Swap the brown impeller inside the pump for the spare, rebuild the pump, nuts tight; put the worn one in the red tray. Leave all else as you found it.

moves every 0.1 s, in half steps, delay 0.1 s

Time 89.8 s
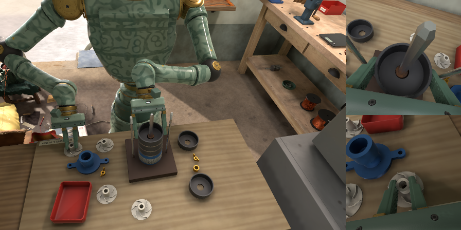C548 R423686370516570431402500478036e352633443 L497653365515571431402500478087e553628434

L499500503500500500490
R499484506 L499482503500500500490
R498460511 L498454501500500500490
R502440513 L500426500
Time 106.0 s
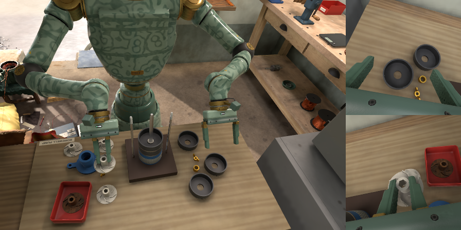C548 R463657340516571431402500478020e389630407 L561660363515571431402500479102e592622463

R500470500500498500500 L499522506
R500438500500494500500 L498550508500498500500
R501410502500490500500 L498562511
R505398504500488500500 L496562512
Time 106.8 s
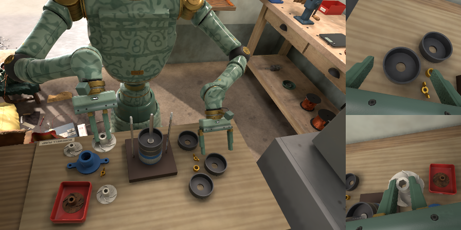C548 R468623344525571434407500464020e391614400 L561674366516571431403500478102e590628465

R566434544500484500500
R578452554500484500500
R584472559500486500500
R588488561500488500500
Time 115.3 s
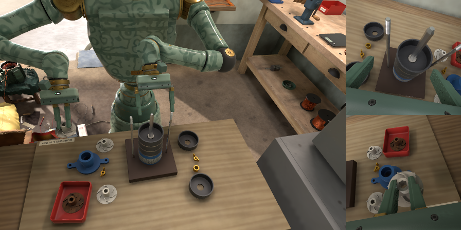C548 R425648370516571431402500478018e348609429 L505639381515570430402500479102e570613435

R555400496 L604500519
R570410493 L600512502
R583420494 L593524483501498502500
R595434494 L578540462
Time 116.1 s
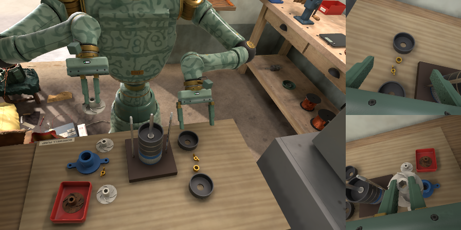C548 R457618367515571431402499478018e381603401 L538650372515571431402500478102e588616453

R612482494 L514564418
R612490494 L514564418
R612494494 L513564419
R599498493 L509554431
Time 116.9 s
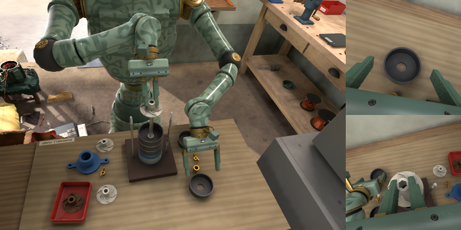C548 R499614364515570431402499478018e422598394 L545674343516571431402500478102e573623442

hold
R500500500502500499500 L498500501
L498500501
L498500501
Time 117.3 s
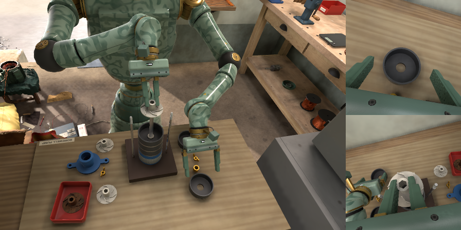C548 R498614364516571431402500478018e422598394 L544674343515570431402500478102e573623442

L497500499
hold
hold
hold
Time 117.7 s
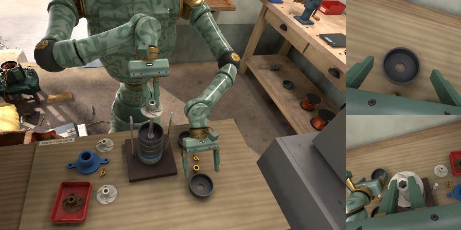C548 R498614364516571431402500478018e422598394 L544674342515571431402500478102e573623442

R498518501 L501512497
R498540501 L500526490
R500552500 L502534484
R500560500 L503534486
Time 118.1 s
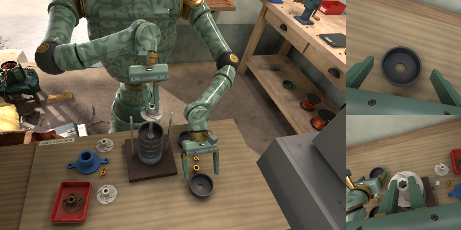C548 R498621364516571431402500478018e421603394 L544679340515571431402500478102e570624441

R499578503 L504532488
R501598502 L503532486
R500600500 L503528486
R499588503 L502522489500498500500
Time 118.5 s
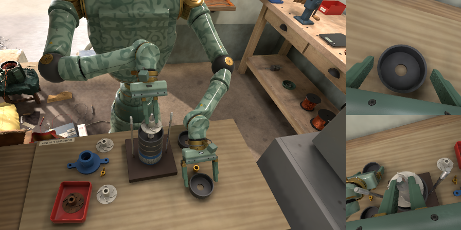C548 R498636364516570431402500478018e419610396 L545685338515571431402500478102e567626440

R501566502 L503518493
R501544502 L501514494
R499522503
L500502500
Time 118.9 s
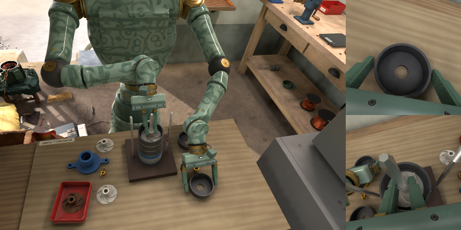C548 R498648364516570430402500478018e418618398 L545689336516571431403500478102e563627438

hold
R501508502503500501524 L500500500500500500460
L500498500500500500460
L500498500500500500460
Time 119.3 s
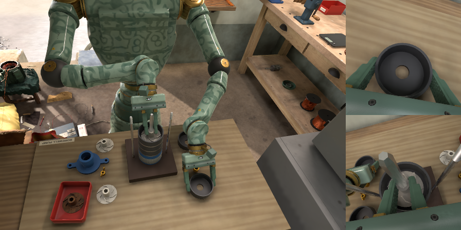C548 R498648364516570431402500478035e418618398 L545689336516571431403500478087e563627438

L502498499500500500490
R496494508 L500484500500500500490
R491476526 L498456501500500500490
R486458541 L501428502
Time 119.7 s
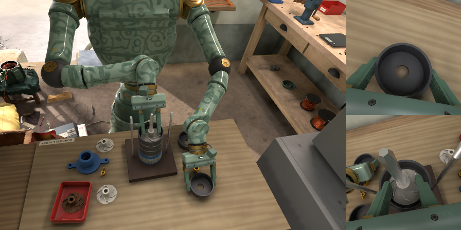C548 R498646367516571431402500478042e418617398 L545685336516571431403500478087e565626438

R484452547 L501410502
R472462541 L503398501
R457480526 L502392499
R440504514e446512503 L498388501
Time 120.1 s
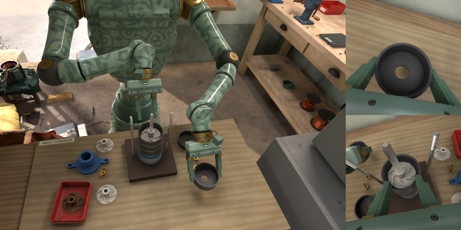C548 R492639375516571431403500478042e414615397 L546665336516571431403500477087e571618438

R420522506 L494386506500502500500
R410538506 L486388512
R409548508 L477388520
R416556511 L468396531
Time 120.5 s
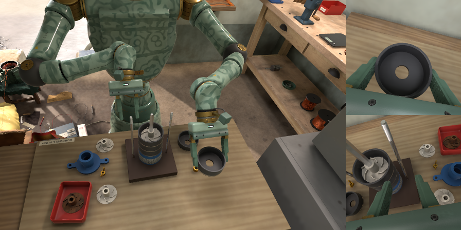C548 R474647376516571431403501478042e395620401 L543641338515571431402500478087e574608437

R420562513 L456406542
R426568516498500501500 L444420550
R434574520 L436432558
R444572521 L427446567
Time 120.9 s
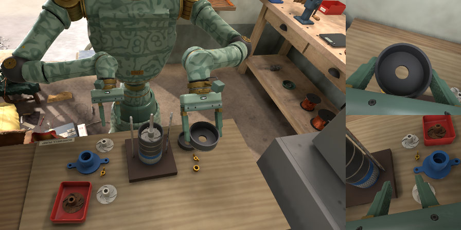C548 R460659379516570431403500478042e381624407 L534625346515570431402500478087e575602436

R457562519 L422462570
R471544515 L418476572
R487520506 L416486576
R497504502 L415494577502500499500
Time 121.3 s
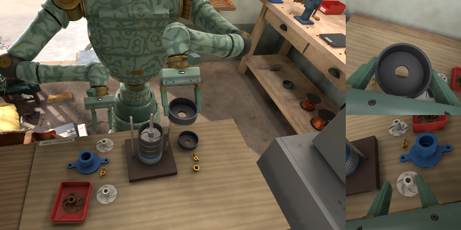C548 R452671383516570431403500478042e371627415 L515617364515570431402499478087e571595432

L415500574
L418506572
L425510568
L446510549
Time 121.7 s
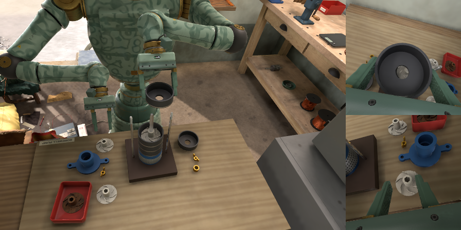C548 R451671383516570431403500478042e371627415 L499617379515571431402500478087e562587428

L474506525500500500500
hold
hold
hold
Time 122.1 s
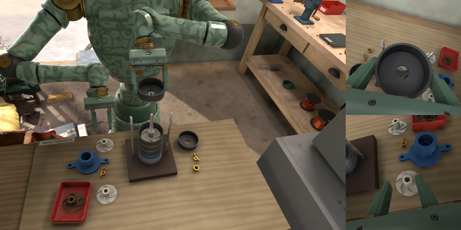C548 R452671383516570431403500478042e371627415 L495618382515571431402500478087e559585427

hold
R499508496 L501498473
R499518491 L506498445
R498524489 L508500429
R496524491 L508500427
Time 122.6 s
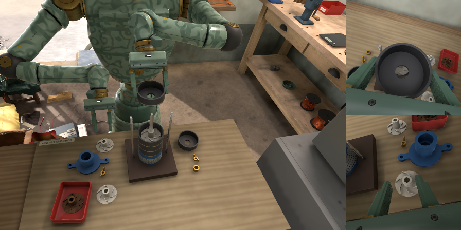C548 R451674381516570431403500478042e371627415 L496618374516571431402500478087e558590426

R497522492 L505512446498500501500
R499522491 L501524470
R502522492 L501536487
R503522491 L501546497
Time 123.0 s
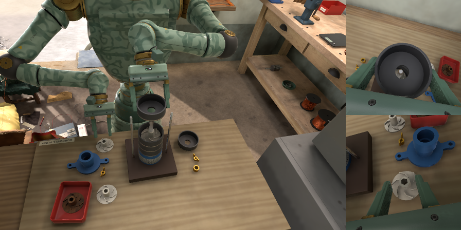C548 R451679379516570431403500478042e371628416 L497622364516571431402500478087e557595425

R503520493 L500564500
R503518493 L500578500
R501514494 L501578502
R502512496 L499566503
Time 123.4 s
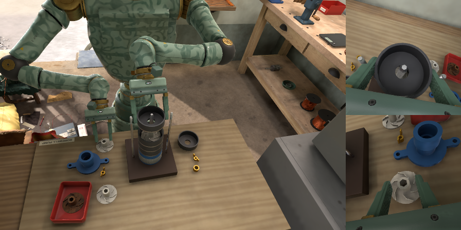C548 R452683377516570431403500478042e372629416 L497637364516571431402500478087e557605427

R501510497 L499548503
R501508497 L498530501
L500516500
R500502500
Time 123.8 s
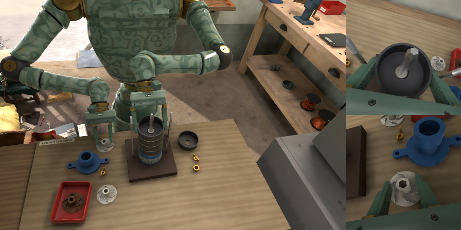C548 R452685376516570431403500478042e373630416 L497646364515570431402500478087e557609428

hold
R500500500500502500460 L499506503500500500510
R500498500500502500460 L499506503500500500507
R500498500500500500463 L500500500
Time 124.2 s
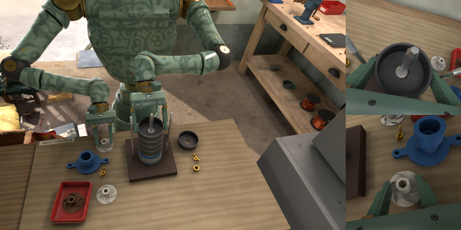C548 R452686376516570431402500478037e373630416 L497646364515571431402500478097e557609428

hold
R498482501 L497488509
R501454502 L495472528
R501426502e493470486 L491456544
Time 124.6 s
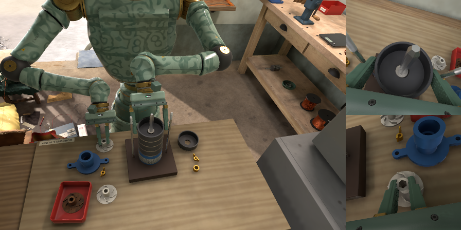C548 R452683376516571431402500478018e372629415 L496645366515571431402500478094e557608428

R500408500 L490446553
R500398500 L500452550502500499508
R502388499 L519464543
R509386499 L546482536e544494519
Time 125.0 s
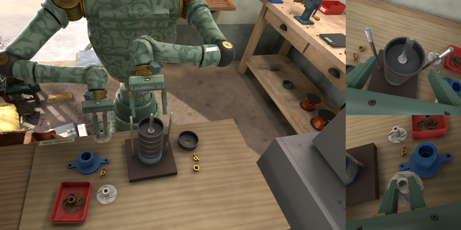C548 R452666376516570431402500478018e371622413 L495636375515571431402500478096e558603427

R517384496 L570498532500498500500
R525386495 L586514531
R536390493 L592528529
R550396488 L587544528
